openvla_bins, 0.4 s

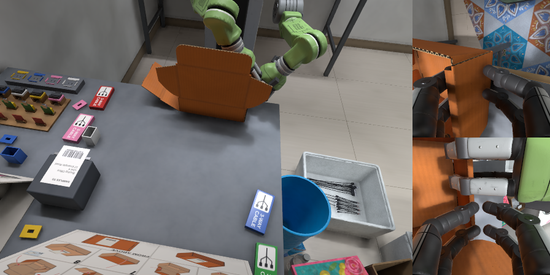R 141 -149 799, 41 65 64, 89 -13 -44, 3, tips 18 -10 147, 18 10 146, -18 10 147, -18 -9 146. L 156 -155 894, -56 42 72, 80 49 34, 10, tips 18 9 144, 18 -17 145, -18 -16 145, -18 9 144. Base. Camera 634, 3 -62 -79

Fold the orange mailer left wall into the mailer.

128 135 137 128 128 128 7 128 128 128 128 128 128 128 128 128 128 128 128 128 128 128 128 128 128 0 128 128 128 128 129 128 128 128 128 128 128 127 128 128 128
